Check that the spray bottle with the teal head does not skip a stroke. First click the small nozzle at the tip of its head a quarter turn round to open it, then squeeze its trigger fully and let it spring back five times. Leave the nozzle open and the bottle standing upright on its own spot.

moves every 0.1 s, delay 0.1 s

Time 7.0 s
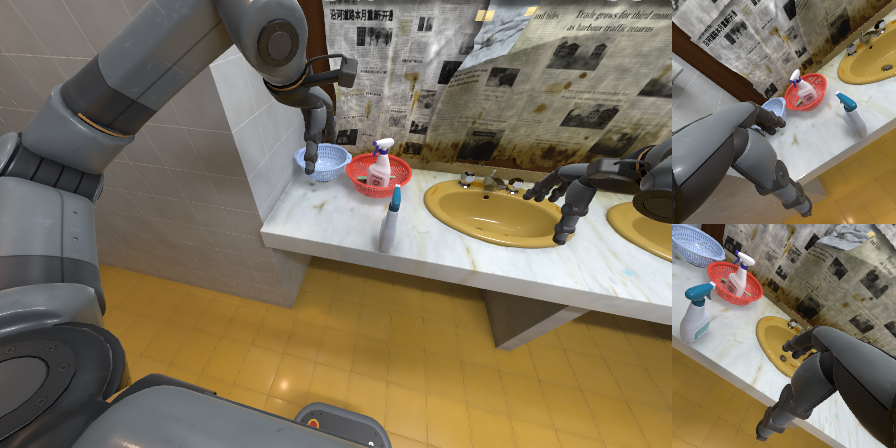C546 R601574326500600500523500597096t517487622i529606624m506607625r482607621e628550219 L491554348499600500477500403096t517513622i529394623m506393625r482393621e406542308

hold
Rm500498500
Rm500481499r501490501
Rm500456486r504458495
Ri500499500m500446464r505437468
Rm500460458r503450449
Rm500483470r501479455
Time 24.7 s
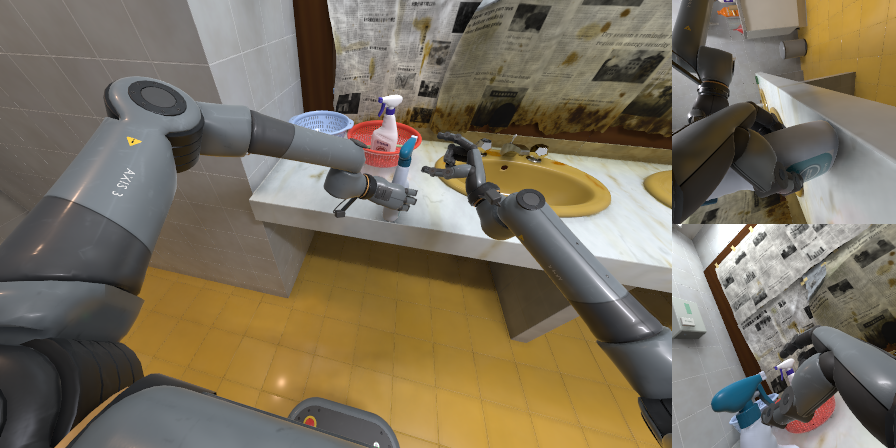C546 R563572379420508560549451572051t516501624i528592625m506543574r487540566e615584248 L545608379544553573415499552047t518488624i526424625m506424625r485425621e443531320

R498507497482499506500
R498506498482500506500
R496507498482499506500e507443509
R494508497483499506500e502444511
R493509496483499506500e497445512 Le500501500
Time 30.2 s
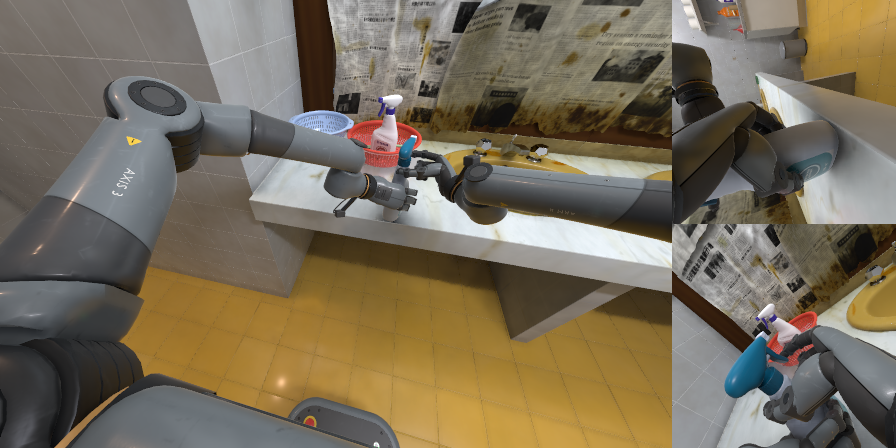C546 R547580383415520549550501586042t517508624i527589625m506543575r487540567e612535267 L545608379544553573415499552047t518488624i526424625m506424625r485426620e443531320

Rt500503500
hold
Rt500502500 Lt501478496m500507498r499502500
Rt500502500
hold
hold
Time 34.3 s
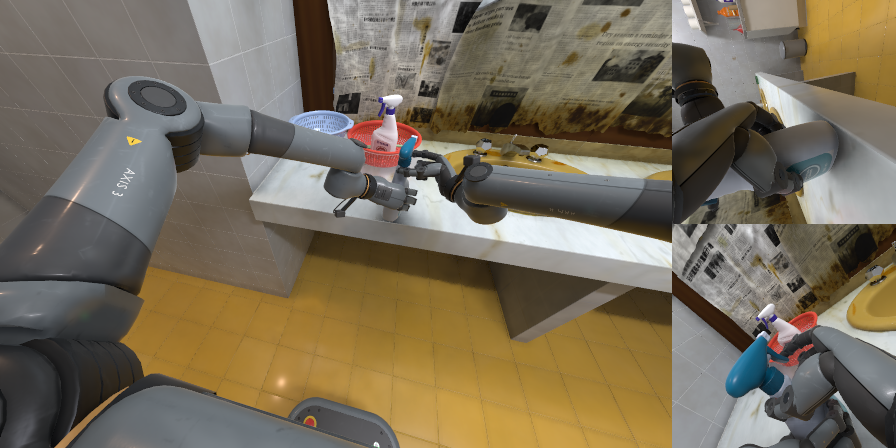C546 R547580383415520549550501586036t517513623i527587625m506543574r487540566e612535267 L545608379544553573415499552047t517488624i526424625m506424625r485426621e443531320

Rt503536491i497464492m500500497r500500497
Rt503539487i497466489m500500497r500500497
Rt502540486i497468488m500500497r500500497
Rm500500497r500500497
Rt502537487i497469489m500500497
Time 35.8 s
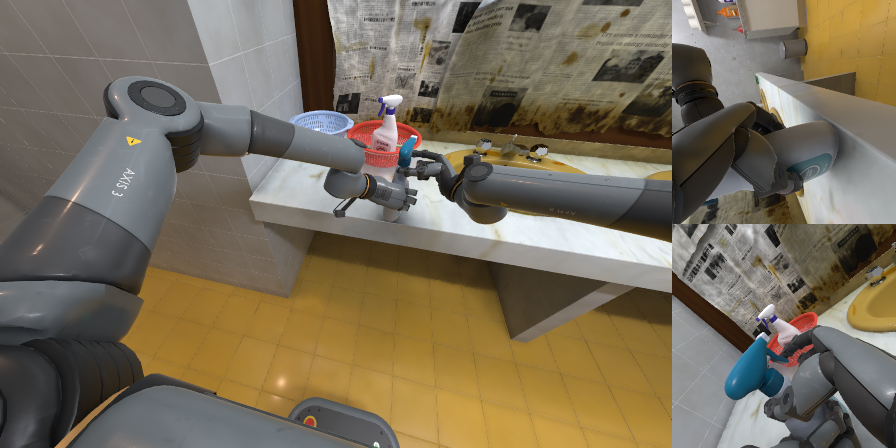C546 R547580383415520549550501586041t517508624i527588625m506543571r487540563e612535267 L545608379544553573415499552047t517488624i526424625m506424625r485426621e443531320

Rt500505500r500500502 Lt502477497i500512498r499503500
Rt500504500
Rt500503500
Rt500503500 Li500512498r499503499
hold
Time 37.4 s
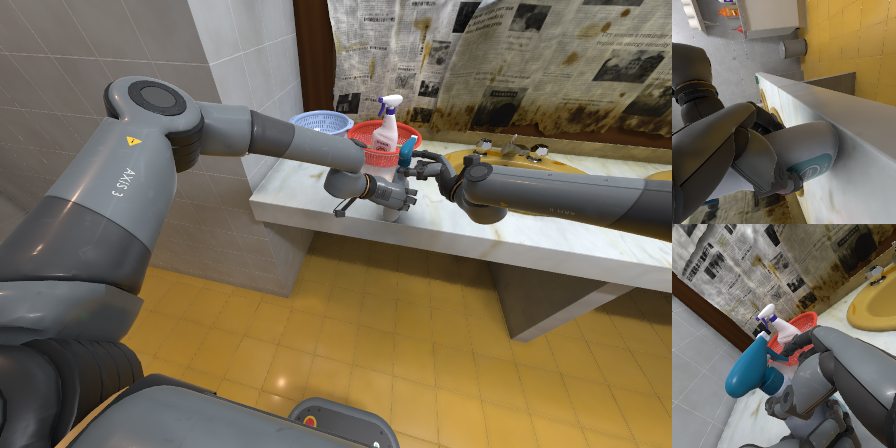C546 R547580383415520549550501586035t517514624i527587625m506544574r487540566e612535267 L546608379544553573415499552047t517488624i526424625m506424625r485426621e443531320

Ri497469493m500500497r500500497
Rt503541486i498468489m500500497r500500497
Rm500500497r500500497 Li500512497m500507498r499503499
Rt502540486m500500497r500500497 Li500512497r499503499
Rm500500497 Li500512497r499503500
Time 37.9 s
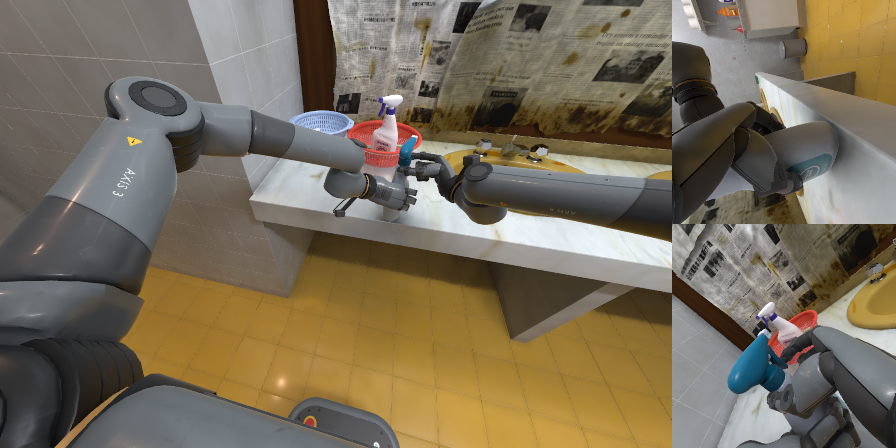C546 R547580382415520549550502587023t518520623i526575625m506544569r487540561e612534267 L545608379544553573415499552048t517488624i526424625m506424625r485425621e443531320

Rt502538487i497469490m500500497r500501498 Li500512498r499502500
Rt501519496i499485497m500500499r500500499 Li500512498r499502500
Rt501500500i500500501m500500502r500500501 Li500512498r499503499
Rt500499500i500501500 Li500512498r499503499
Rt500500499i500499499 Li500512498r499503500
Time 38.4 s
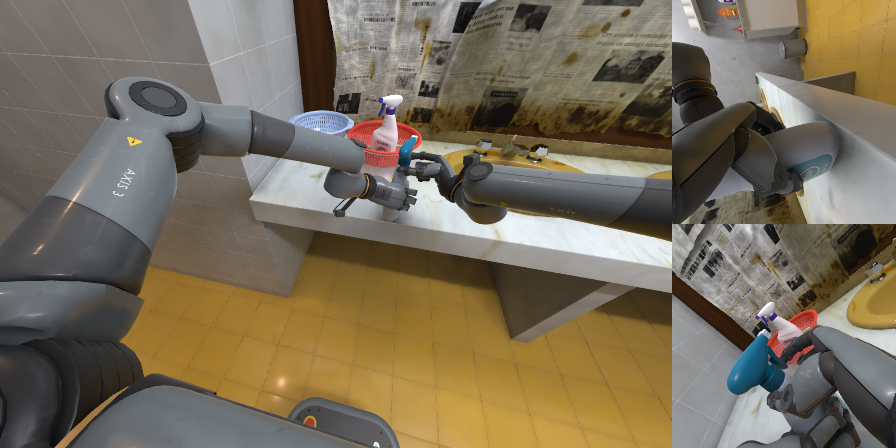C546 R547580383415520549550502586031t518515624i527582626m506544567r487540559e612534267 L545608379544553573415499552048t517488624i526424624m506424624r485425621e443531320

Rt500503499i499495499 Li500512498r499502500
Rt501502500i500495500 Li500512498r499502500
Rt500494500i500501500m500500503r500500503 Li500512498r499503500
Rt500491500i500504500m500500505r500500505 Li500512498r499503500
Rt500491500i501504500m500500505r500500505 Li500512498r499503500
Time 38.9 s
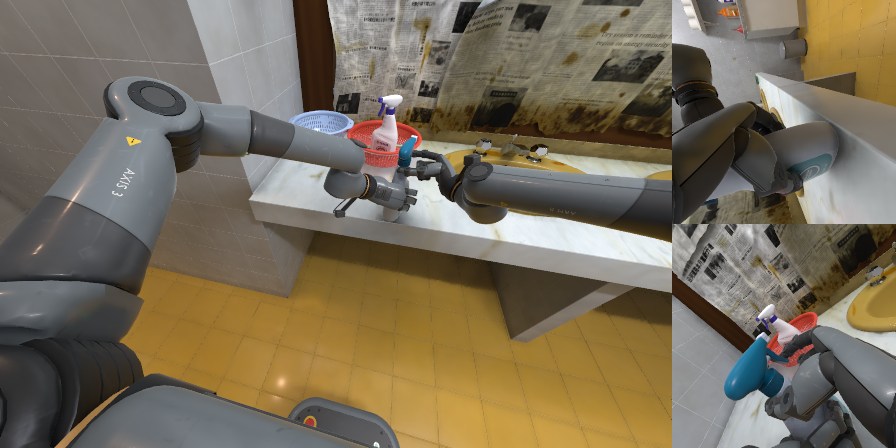C546 R547580383415520549550501586038t517511624i527587625m506544569r487541560e612535267 L546608378544553573415499552048t517488624i526424624m506424624r485425621e443531320

Rt499500500i500501500m500500504r500500504 Li500512498r499503499
Rt500505500 Li500512498r499503499
Rt500505500 Li500512498r499503499
Rt500503500 Li500512498r499502500
Rt500503500 Li500512498r499502500
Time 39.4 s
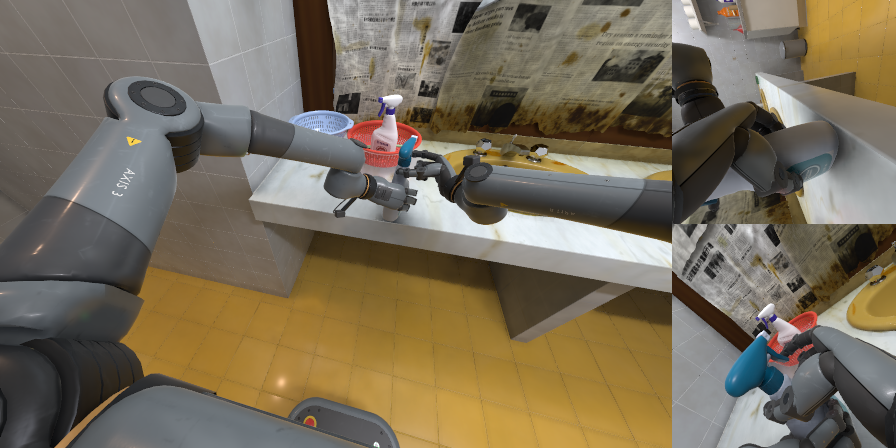C546 R547580383415520549550501586042t517508624i528590625m506543575r487540566e612535267 L545608379544553573415499552048t517488624i526424624m506424624r485426621e443531320

Li500512498r499502500
Rt500502500 Li500512498r499503499
Rt500502500 Li500512498r499503499
Li500512498r499503500
Rt500502500 Li500512498r499502500
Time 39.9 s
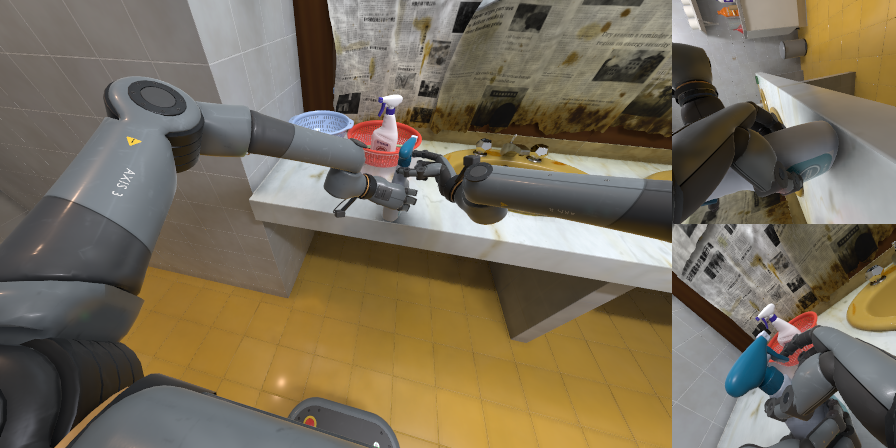C546 R547580383415520549550501586039t517511624i528590625m506543575r487540566e612535267 L545608379544553573415499552048t517488624i526424624m506424624r485426621e443531320

Lt503477496i500512498r499502500
Li500512498r499503499
Li500512498r499503499
Rt500501500i500494500 Li500512498r499503500
Rt501514499i499481500m500500498r500500498 Li500512498r499502500
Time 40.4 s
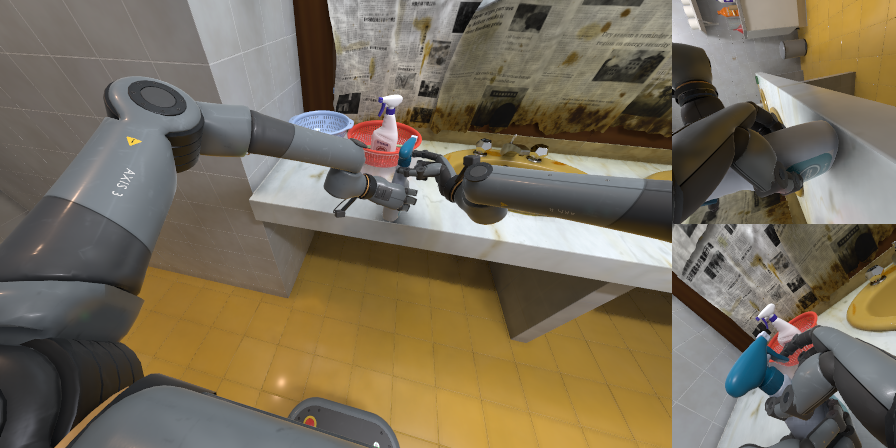C546 R547580383415520549550501586038t517513624i528590625m506543575r487540566e612535267 L546608379544553573415499552047t517488624i526424624m506424624r485425621e443531320

Rt502528495i498469496m500500497r500500497 Li500512498r499502500
Rt503537490i497462492m500500497r500500497 Li500513498r499503499
Rt502535490m500500497r500500497 Li500513498r499503499
Rt502540486i497468489m500500497r500500497 Li500513498r499503500
Rm500500497r500500497 Li500512498r499502500
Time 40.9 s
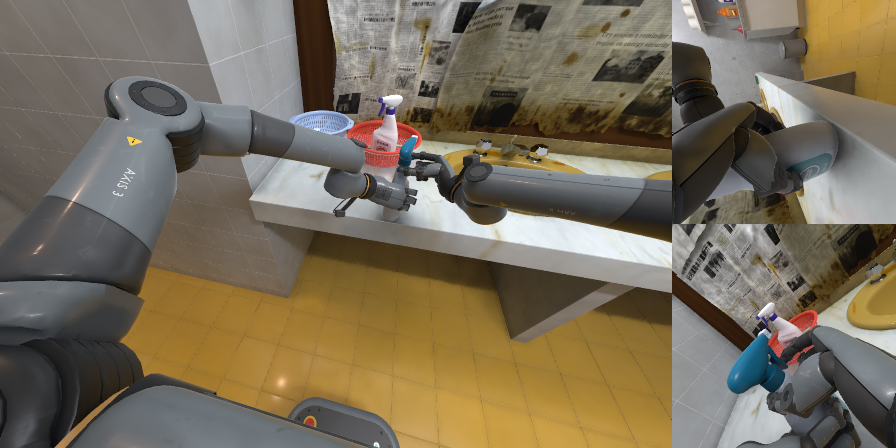C546 R547580382415520549550502587024t518519623i526575625m506544571r487541563e612535267 L546608379544553573415499552047t517488624i526424625m506424625r485425621e443531320

Rm500500497r500500497 Li500512498r499503500
Rt502538486m500500497 Li500512498r499503499
Rm500500497r500501498 Li500513498r499503499
Rt502536488i498469490m500500497r500501498 Li500513498r499503499
Rt501518496i499484497m500500499r500500499 Li500512498r499502500
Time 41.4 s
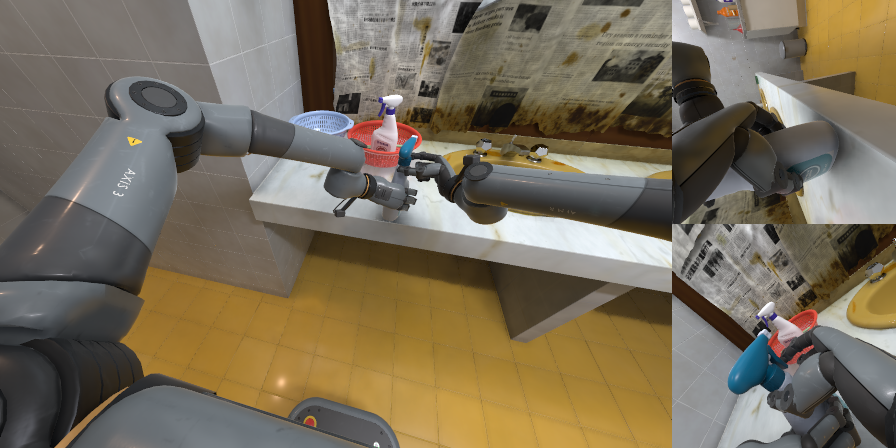C546 R547580382415520548550502587023t518520624i526576625m506544566r487541559e612534267 L545608379544553573415499552048t517488624i526424625m506424625r485425621e443531320

Rt500499500i500500501m500500502r500499501 Li500513498r499502500
Ri500501500 Li500512498r499502500
Rt500501499i500499499 Li500512498r499503500
Rt501503499i500495499 Li500512498r499503500
Rt501502500i500495500 Li500512498r499503499
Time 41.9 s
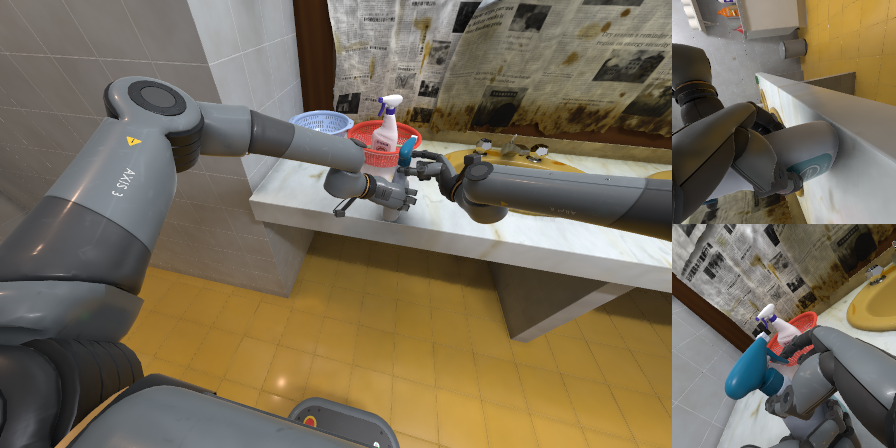C546 R547580383415520549550501586035t517513624i527585625m506544567r487540559e612535267 L545608379544553572415499552048t517488624i526424625m506424625r485425621e443531320

Rt500494500i500501500m500500503r500500503 Li500512498r499503499
Rt500489500i501506500m500500505r500500505 Li500512498r499503499
Rt500489500i501506500m500500506r500500506 Li500512498r499502500
Rt500496500 Li500512498r499502500
R508497496502501499500t500496500i501506500m500500503r500500503 Li500512498r499502500
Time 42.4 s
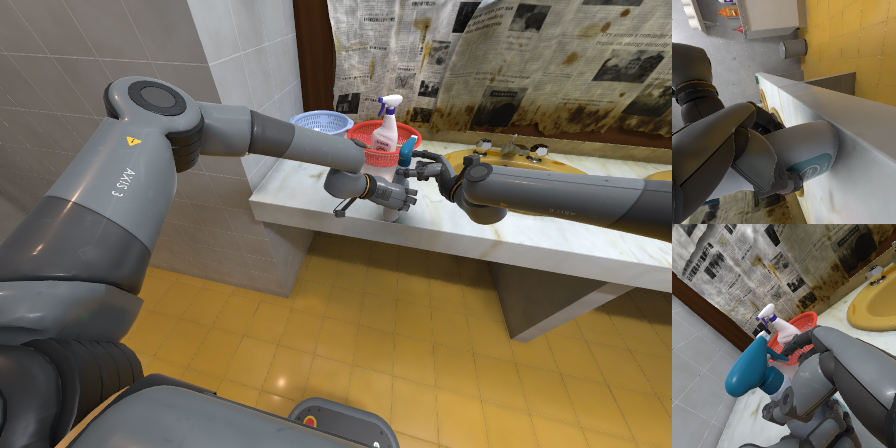C546 R547580383415521549550501586048t517503624i528591625m506543572r487540564e612535267 L546608379544553573415499552047t517488624i526424625m506424625r485425621e443531320

R522494491503501498500t500495500e509495485 Li500512498r499503500
R536490484t500496500i500502500 L500500500500497500500t502478497i500513498r499503499
R543486477i500499500 L502500499500492500500i500513498r499503499
R546484474i500498500 L503500499500487500500i500512498r499503499
R546480475 L504500498500483500500i500512498r499502500
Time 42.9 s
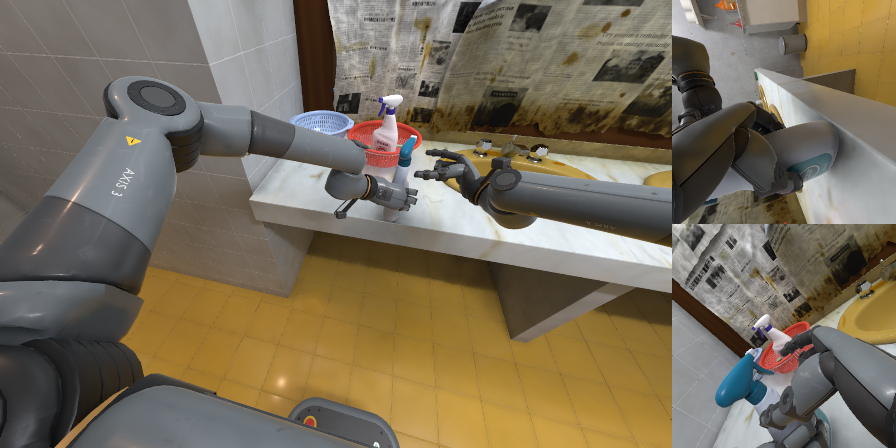C546 R563576375416521551551498586055t517498624i528596625m506543575r487540566e621533251 L546608379538553576411499545048t517488624i526424625m506424624r485425621e443531320

R541480478 L504500499500483499500i500512498m500506499r499502500
R533482483 L503500499500486499500t503478497i500511498r499502500
R521488490 L501500500500491500500t501490499i500505499m500503499r499501500
R508495496 L501500500t500501500i500500501m500501500r500501500
Li500499500m500499500r500499500
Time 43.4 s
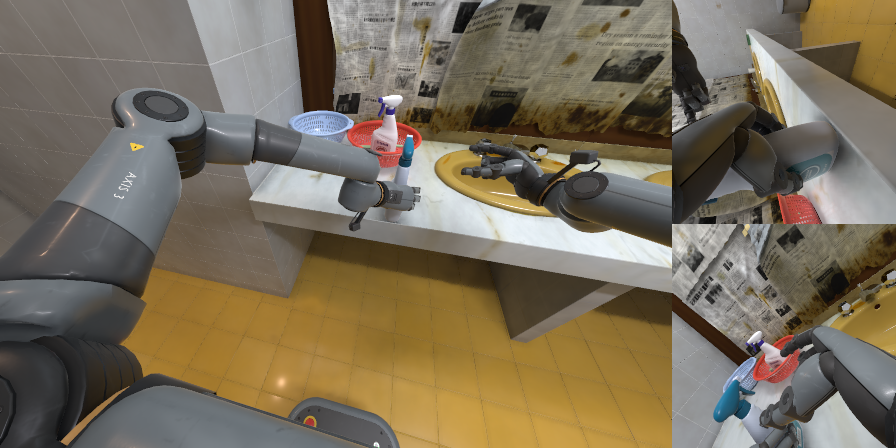C546 R580568366416521551551498586055t517498624i528595625m506543575r487540567e625535237 L546608379520553582403499524048t517488624i526424625m506424625r485425621e443534321

R499500501 Lt500501500i500499500m500498500r500498500
Lt500501500i500498500m500498500r500497500
R500500500 Lt500502500i500497500m500497500r500496500
Lt500507500i501489500m500490500r499489500
Lm500490500r499489500
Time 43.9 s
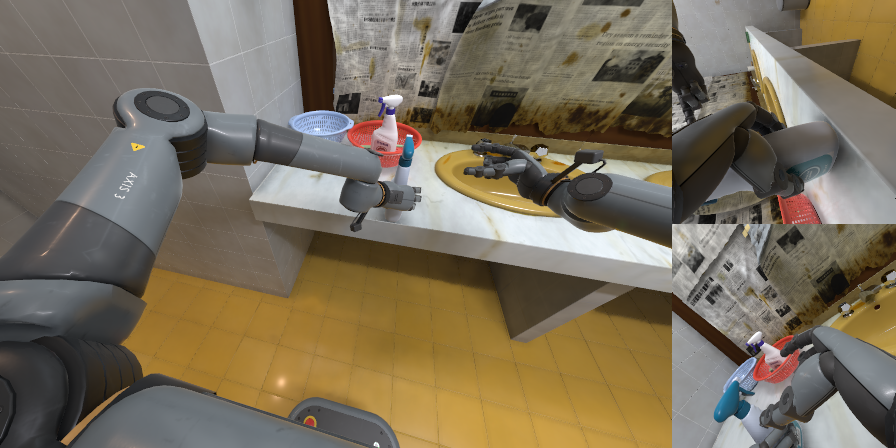C546 R580568366416521550551498586055t517498624i528595625m506543575r487540567e625535236 L546608378519553583403499523055t517492624i526421625m506421625r485422621e443534321

Lt500503500
hold
L499498495t500504500i501494500m500493500r499493500
L497495488t500509500i501490500m500490500r499490500
L495492479m500491500
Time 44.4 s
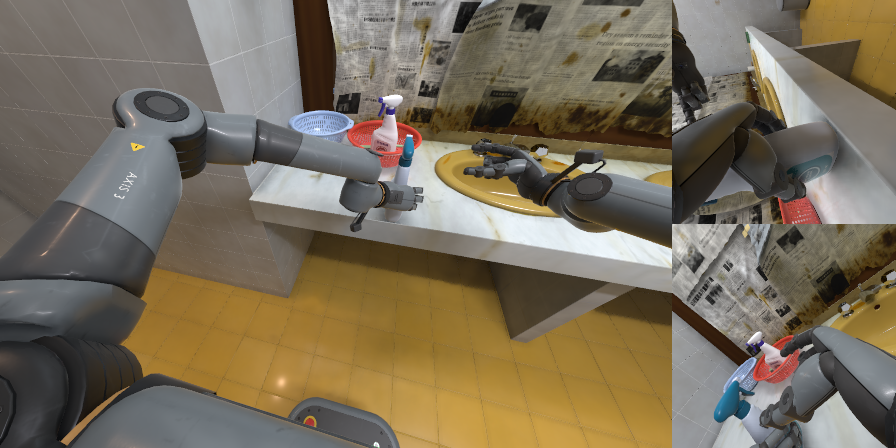C546 R580568366416521550551498586055t517498624i528595625m506543575r487540567e625535236 L546608377519553582403499523076t517500624i528407625m506408625r483407621e442533321

L493489471t500504500
L492487466
L492486464
L492487464
L492487465
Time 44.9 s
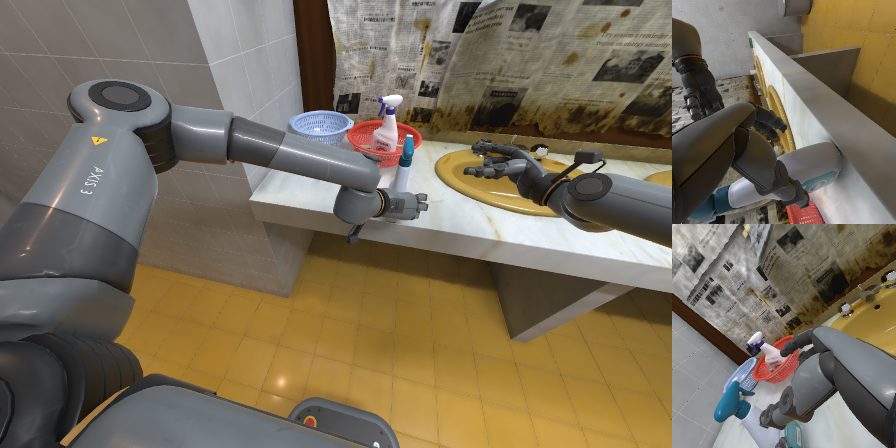C546 R580568366416521550551498586055t517498624i528595625m506543575r487540567e625535236 L543602362520553583403500523088t517506624i528401625m506401625r483401621e434530319

L493488470
L495491477
L497495486
L499498494
hold
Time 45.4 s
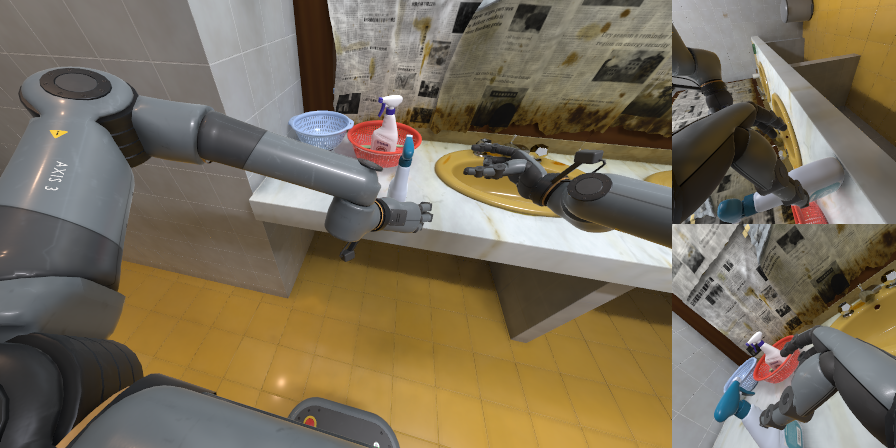C546 R580568366416521550551498586055t517498624i528595625m506543575r487540567e625535236 L539597348519553583403499523088t517506624i528401625m506401625r483401621e429527317

hold
hold
hold
hold
hold
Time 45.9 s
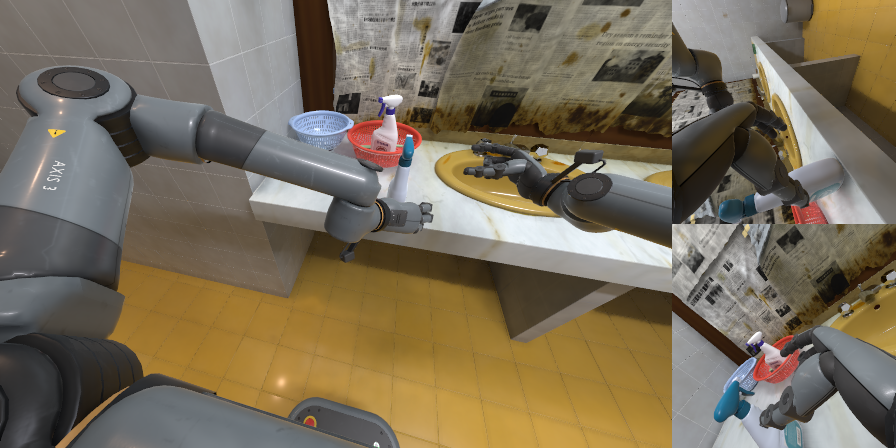C546 R580568366416521550551498586055t517498624i528595625m506543575r487540567e625535236 L539597348519553583403499523088t517506624i528401625m506401625r483401621e429527317

hold
hold
hold
hold
hold
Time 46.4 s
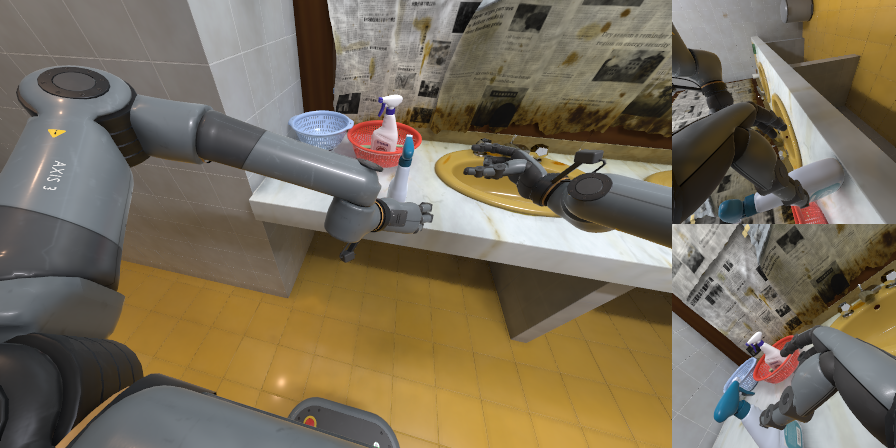C546 R580568366416521550551498586055t517498624i528595625m506543575r487540567e625535236 L539597348519553583403499523088t517506624i528401625m506401625r483401621e429527317

done
